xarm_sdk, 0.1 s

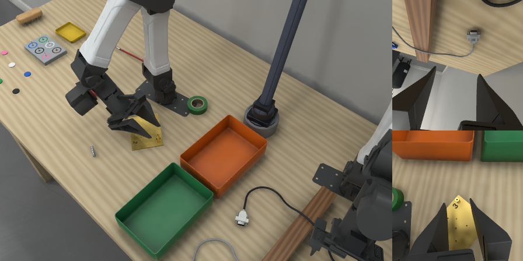R 215 -229 55, -4 65 -76, 100 9 2, 43. L 324 305 126, 58 -2 -81, -2 100 -3, 75. Camera 660 209 856, -50 -33 -80, -54 84 -1
right.set_servo_cartesian([215.4, -228.6, 54.9, 178.8, -40.5, 95.7])
right.set_gripper_position(488)
left.set_servo_cartesian([324.1, 305.0, 126.2, -177.7, 35.7, -177.6])
left.set_gripper_position(850)

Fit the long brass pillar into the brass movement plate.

right.set_servo_cartesian([217.5, -241.4, 79.3, 178.3, -34.0, 96.2])
right.set_gripper_position(563)
